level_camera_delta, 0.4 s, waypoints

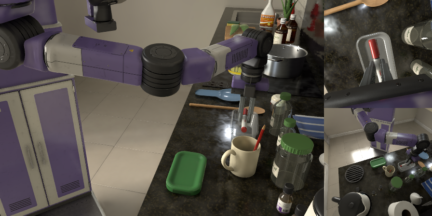R 277 525 871, 0 100 0, 97 0 -26, 15. Camera 1507, 0 49 87, 100 1 0

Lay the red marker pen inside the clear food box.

R500540500500500500485
